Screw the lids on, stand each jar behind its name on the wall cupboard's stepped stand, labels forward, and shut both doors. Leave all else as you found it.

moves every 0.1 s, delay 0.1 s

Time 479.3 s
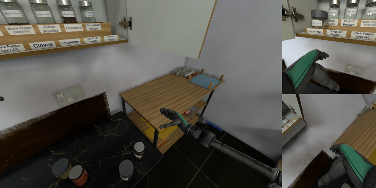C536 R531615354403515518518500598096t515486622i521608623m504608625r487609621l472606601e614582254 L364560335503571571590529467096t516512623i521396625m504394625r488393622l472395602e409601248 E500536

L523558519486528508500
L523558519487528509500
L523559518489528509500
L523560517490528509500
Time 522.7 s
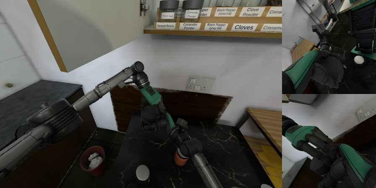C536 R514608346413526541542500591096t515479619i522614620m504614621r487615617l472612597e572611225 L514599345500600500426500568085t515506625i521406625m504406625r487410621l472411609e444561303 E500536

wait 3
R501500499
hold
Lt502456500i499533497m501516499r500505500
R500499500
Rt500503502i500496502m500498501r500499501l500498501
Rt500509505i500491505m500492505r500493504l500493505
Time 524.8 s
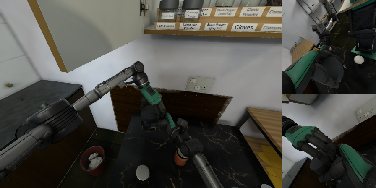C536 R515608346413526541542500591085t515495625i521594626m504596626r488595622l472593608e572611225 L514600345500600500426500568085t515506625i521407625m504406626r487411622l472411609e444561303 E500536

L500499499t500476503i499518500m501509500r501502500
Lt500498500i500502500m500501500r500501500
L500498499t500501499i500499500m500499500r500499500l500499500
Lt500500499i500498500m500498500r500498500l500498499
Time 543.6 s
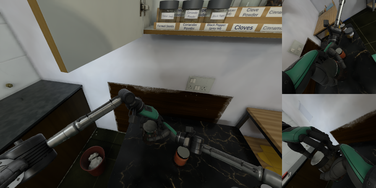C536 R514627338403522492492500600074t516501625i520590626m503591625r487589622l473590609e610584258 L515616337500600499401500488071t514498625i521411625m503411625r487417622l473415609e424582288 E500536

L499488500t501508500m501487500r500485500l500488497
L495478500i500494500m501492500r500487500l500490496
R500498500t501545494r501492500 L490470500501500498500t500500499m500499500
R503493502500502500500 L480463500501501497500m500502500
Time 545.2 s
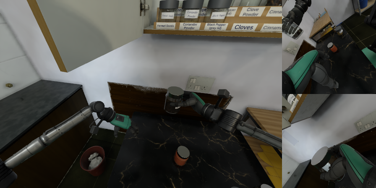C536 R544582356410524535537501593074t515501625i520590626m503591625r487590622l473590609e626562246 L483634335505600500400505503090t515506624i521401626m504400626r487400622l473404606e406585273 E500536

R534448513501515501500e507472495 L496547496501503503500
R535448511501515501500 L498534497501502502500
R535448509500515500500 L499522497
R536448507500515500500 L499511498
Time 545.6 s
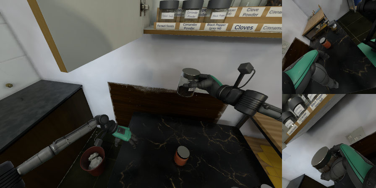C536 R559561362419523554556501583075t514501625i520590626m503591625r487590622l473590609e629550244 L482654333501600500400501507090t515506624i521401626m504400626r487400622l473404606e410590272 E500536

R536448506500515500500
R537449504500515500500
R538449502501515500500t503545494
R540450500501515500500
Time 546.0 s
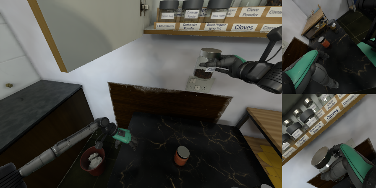C536 R575540366433524570572501569075t514501625i520590626m503591625r487590622l473590609e630542242 L481657333500600500400500507090t515506624i521401626m504400626r487400622l473404606e411590271 E500536

R541451498500514500500
R541452496500513500500
R541453495501513500500
R542454494501513500500
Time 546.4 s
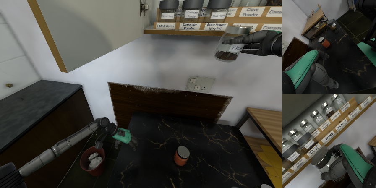C536 R592520366448524582585501553075t514501625i520590626m503591625r487590622l473590609e630539241 L481657333500600500400500507090t515506624i521401626m504400626r487400622l473404606e410590271 E500536

R544455493500512500500
R545457494500510500500e497507518
R545459497500509500500e495506524
R541464505501508500500
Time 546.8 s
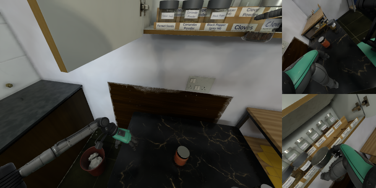C536 R611502364463524590592501538075t514501625i520590626m503591625r487590622l473590609e629542247 L481657333500600500400500507090t515506624i521401626m504400626r487400622l473404606e410590271 E500536

R535470514501506500500
R526479522500504500500
R517486524500503500500
R509493520
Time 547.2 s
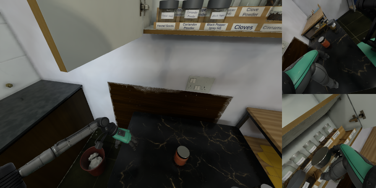C536 R626489368470524592595501531075t514501625i520590626m503591625r487590622l473590609e625543261 L481657333500600500400500507090t515506624i521401626m504400626r487400622l473404606e410590271 E500536

R504496514
R502498507
hold
Rt504544494
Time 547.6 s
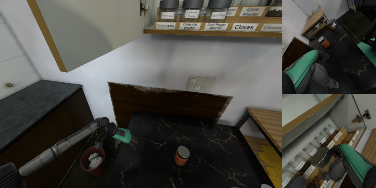C536 R629487375471524593596501529075t514501625i520590626m503591625r487590622l473590609e621542268 L481657333500600500400500507090t515506624i521401626m504400626r487400622l473404606e410590271 E500536

hold
hold
hold
R498499499
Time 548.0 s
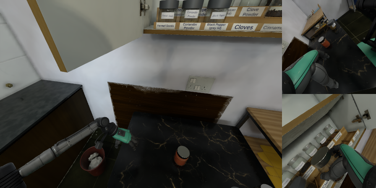C536 R629487375472524593596500529075t515501625i520590626m503591625r487589622l473590609e621542268 L481657333500600500400500507090t515506624i521401626m504400626r487400622l473404606e410590271 E500536

hold
R499498499
hold
hold
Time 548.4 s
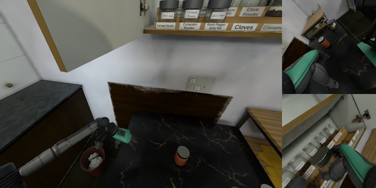C536 R629487375472524593596500529075t516501625i520590626m503591625r487589622l473590609e621542269 L481657333500600500400500507090t515506624i521401626m504400626r487400622l473404606e410590271 E500536

hold
R497500504
R494501511500499499500t501544494r501492500
R490501522500499498500
R488501531500499498500
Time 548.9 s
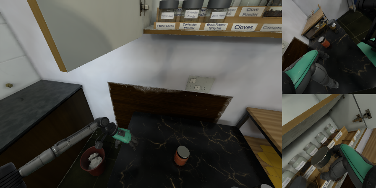C536 R628488377471524593595500530075t515501625i520590626m503591625r487589622l473590609e620542270 L481657333500600500400500507090t515506624i521401626m504400626r487400622l473404606e410590271 E500536

R486501537
R486500538
R487500538
R488500536e478487522
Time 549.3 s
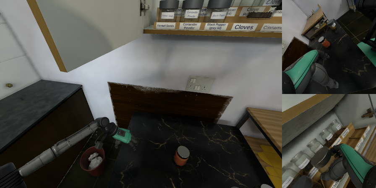C536 R623488391470525592595498531075t515501625i520590626m503591625r487589622l473590609e613540281 L481657333500600500400500507090t515506624i521401626m504400626r487400622l473404606e410590271 E500536

R490503530
R493507522
R496512512 L500499500
R499514504
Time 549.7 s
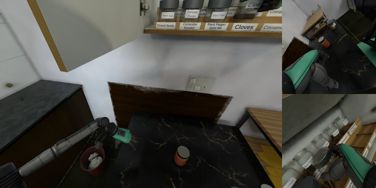C536 R619490404470525592595498531075t515501625i520590626m503591625r487589622l473590609e605536289 L481657332500600500400500507090t515506624i521401626m504400626r487400622l473404606e410590271 E500536

R500512500
R500508499
hold
R499500499
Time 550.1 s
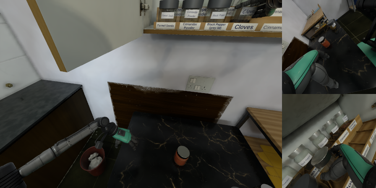C536 R618495406471524592595498531075t515501625i520590626m503591625r487589622l473590609e605540288 L481656333500600500400500507090t515506624i521401626m504400626r487400622l473404606e410590271 E500536

hold
hold
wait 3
R501498498
hold
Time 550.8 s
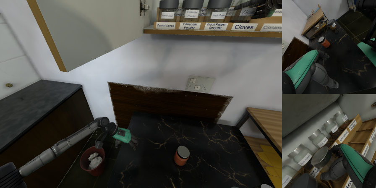C536 R618496406471524592595498531075t515501625i520590626m503591625r487589622l473590609e605540288 L481656333500600500400500507090t515506624i521401626m504400626r487400622l473404606e410590271 E500536

hold
hold
R499500500
R499502500
R499503500500500499500
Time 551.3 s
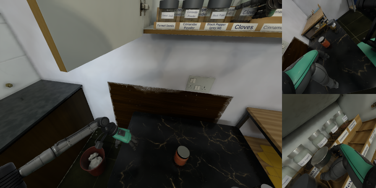C536 R619496406471524592595498530075t515501625i520590626m503591625r487589622l473590609e606540288 L481656333500600500400500507090t515506624i521401626m504400626r487400622l473404606e410590271 E500536

R500503499
R500503499
R499503499
R499504499
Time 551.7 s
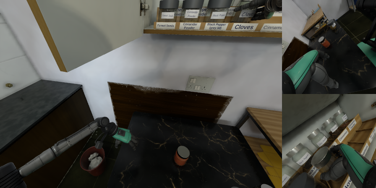C536 R619497406471525592595498530075t515501625i520590626m503591625r487589622l473590609e606541287 L481656333500600500400500507090t515506624i521401626m504400626r487400622l473404606e410590271 E500536

R500498499
R500497500t499544494i500474498m500487499r501492500
hold
hold
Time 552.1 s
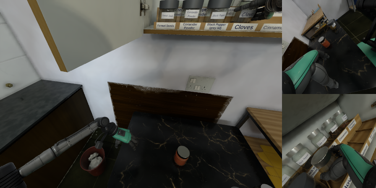C536 R619497406471525592595498530074t516501625i520590626m503591625r488589622l473590609e606541288 L481656333500600500400500507090t515506624i521401626m504400626r487400622l473404606e410590271 E500536

hold
hold
R499499499501500500500t499527499i500485500m500492500r501495500 L507501499t500505499i500495499m500495500r500495500l499493497
Rt500505500i500497500m500499500r500499500 L516502498
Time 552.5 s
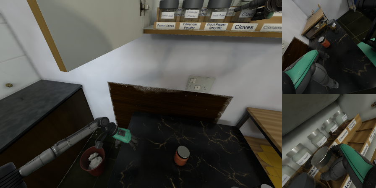C536 R619497406471525592595498530074t515501625i520590626m503591625r488589622l473590609e606541288 L481656333500600500400500507090t515506624i521401626m504400626r487400622l473404606e410590271 E500536

R500500498t501499500i500501500m500501500r500501500l500501500 L531504496l499494497
Rt501499500i500501500m500501500r500501500l500502499 L542506495
Rt500499500i500502500m500502500r500502500l500503499 L555508494
R501499499t500499501i500502500m500502500r500503500l500503499 L562509493
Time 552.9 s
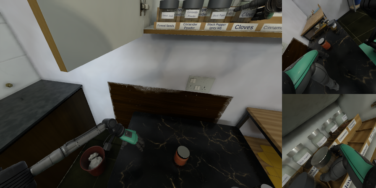C536 R619497405471524593595497530079t515499624i520592625m503593625r488591622l473590609e607542287 L490658332500600500400500507096t515510623i521396625m504396626r487395622l472398604e417593273 E500536

R501498495t500495500i500507500m500507500r500509500l500507497 L566509492500501500500
R502497490i500508500l500507497 L565508491
R505496483t500498500i500505500 L559506491
R507494476m501501500 L550505492
